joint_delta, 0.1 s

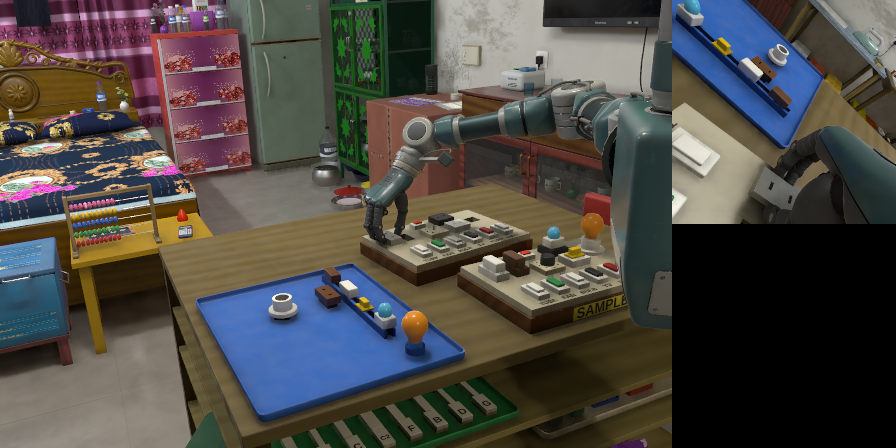R joints 85 81 -98 75 127 -59 -68, 506 -464 58, 1 0 -100, 66 76 1, 23, tips 15 26 124, 24 64 125, 6 64 125, -10 42 56, -22 41 51. Torso joints 600. Base. Camera 189 749 528, 32 -89 -33, -95 -32 -6

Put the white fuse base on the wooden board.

R502501501501498498502486t500501500i500500500m500500500r500500500l500500500 B500500500
